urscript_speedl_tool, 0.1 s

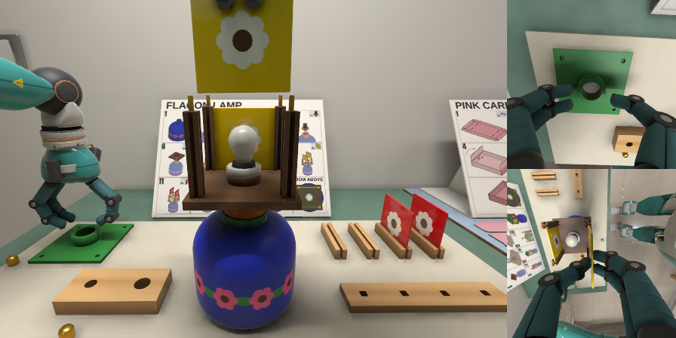R -12 -81 236, -1 100 -6, 1 -6 -100, 0, tips 0 -7 145, 12 8 146, -12 8 147. L -313 231 400, 0 100 0, 100 0 0, 48, tips 0 34 130, 12 -32 131, -12 -32 131. Base. Head 0 17. Camera 281, 0 30 96, 100 0 0

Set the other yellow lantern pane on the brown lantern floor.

speedl(in_tool([-0.006, -0.007, 0.045, 0.00, 0.00, 0.00]), a=5) # right
rq_move(255) # right
set_thumb([0.000, 0.000, 0.000]) # right
set_index([0.000, 0.000, 0.000]) # right
set_middle([0.000, 0.000, 0.000]) # right
speedl(in_tool([0.000, 0.000, 0.000, 0.00, 0.00, 0.00]), a=5) # left
rq_move(157) # left
set_thumb([0.000, 0.000, 0.000]) # left
set_index([0.000, 0.000, 0.000]) # left
set_middle([0.000, 0.000, 0.000]) # left
set_base([0.000, 0.000, 0.00])
set_head([0.00, 0.00])
